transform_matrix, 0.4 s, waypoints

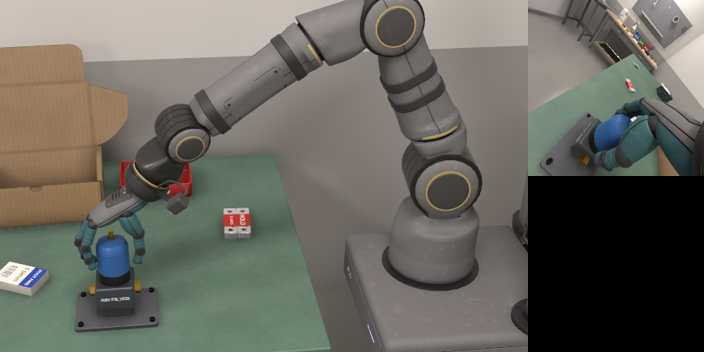R 543 41 94, -1 -1 -100, 100 -2 -1, 51, tips 12 7 105, 20 71 106, 5 71 105. Base. Camera 461 1104 808, -11 -87 -48, -99 12 1
matrix: 0.020 1.000 -0.013 0.543 1.000 -0.020 -0.008 0.041 -0.008 -0.013 -1.000 0.094; gripper: 0.051; thumb: 0.012 0.007 0.105; index: 0.020 0.071 0.106; middle: 0.005 0.071 0.105
base: 0.000 0.000 0.000

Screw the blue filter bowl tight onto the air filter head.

matrix: -0.739 0.673 -0.005 0.544 0.673 0.739 -0.008 0.040 -0.002 -0.009 -1.000 0.096; thumb: 0.012 0.008 0.105; index: 0.020 0.070 0.106; middle: 0.005 0.071 0.106
